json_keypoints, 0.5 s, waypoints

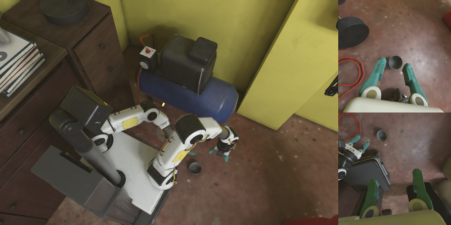R 309 -371 572, -17 0 -99, 0 -100 0, 72. L 363 -217 300, 31 -55 -78, -81 -57 8, 36. Camera -141 -321 1722, 42 23 -88, 48 -88 0
{"right": {"points": [329.2, -371.2, 690.5, 308.5, -324.7, 572.5, 308.7, -416.7, 572.1]}, "left": {"points": [325.9, -151.2, 393.5, 340.2, -233.0, 302.4, 385.8, -200.9, 297.9]}}

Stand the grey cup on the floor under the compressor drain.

{"right": {"points": [328.5, -370.5, 562.9, 307.9, -324.2, 444.8, 308.1, -416.2, 444.5]}, "left": {"points": [325.4, -150.4, 265.7, 339.8, -232.2, 174.7, 385.4, -200.1, 170.2]}}
